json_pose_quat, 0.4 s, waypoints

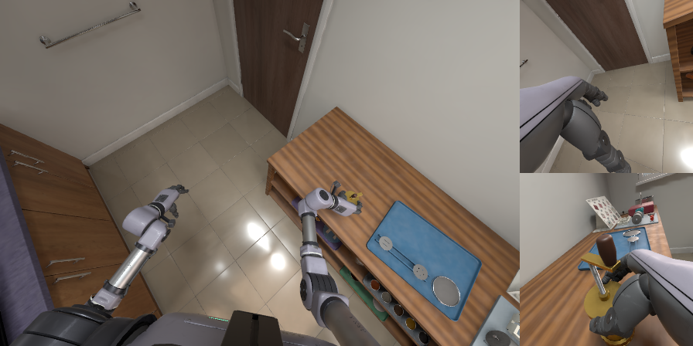R 463 -382 100, 59 -50 -64, -62 -78 3, 61, tips 14 9 124, 24 80 125, 5 88 125, -12 43 55, -28 40 51. L 317 380 116, 0 0 -100, -100 0 0, 96, tips 15 12 123, 26 -105 124, 5 -106 125, -16 -106 122, -40 -102 103. Base. Camera 216 8 888, 36 5 -93, 16 -99 0
{"right": {"position": [0.463, -0.382, 0.100], "rotation": [0.154, 0.856, -0.293, 0.397], "gripper": 0.061, "thumb": [0.014, 0.009, 0.124], "index": [0.024, 0.080, 0.125], "middle": [0.005, 0.088, 0.125], "ring": [-0.012, 0.043, 0.055], "little": [-0.028, 0.040, 0.051]}, "left": {"position": [0.317, 0.380, 0.116], "rotation": [0.000, -0.707, 0.707, -0.002], "gripper": 0.096, "thumb": [0.015, 0.012, 0.123], "index": [0.026, -0.105, 0.124], "middle": [0.005, -0.106, 0.125], "ring": [-0.016, -0.106, 0.122], "little": [-0.040, -0.102, 0.103]}, "base": [0.000, 0.000, 0.000]}

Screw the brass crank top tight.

{"right": {"position": [0.460, -0.379, 0.100], "rotation": [0.141, 0.858, -0.307, 0.388], "gripper": 0.049, "thumb": [0.013, 0.008, 0.124], "index": [0.024, 0.081, 0.125], "middle": [0.005, 0.089, 0.126], "ring": [-0.012, 0.042, 0.057], "little": [-0.027, 0.040, 0.051]}, "left": {"position": [0.315, 0.383, 0.118], "rotation": [0.001, -0.707, 0.707, -0.001]}}
